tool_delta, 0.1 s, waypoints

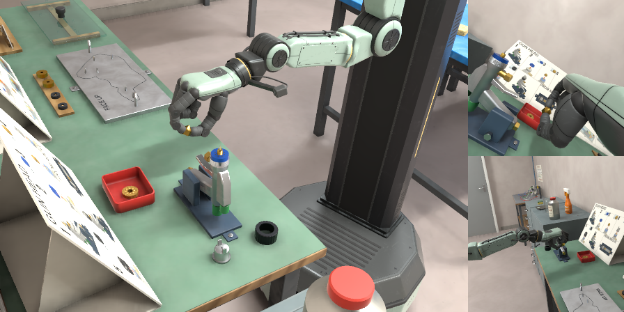R -74 631 919, -43 83 -35, -71 -56 -44, 5, tips 23 38 128, 24 71 130, 8 54 76, -13 51 67. Base. Camera 747, 3 60 80, 100 -5 0

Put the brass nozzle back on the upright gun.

R586534462499501500495t501507497i502493496m500499501r500499501 B501500500
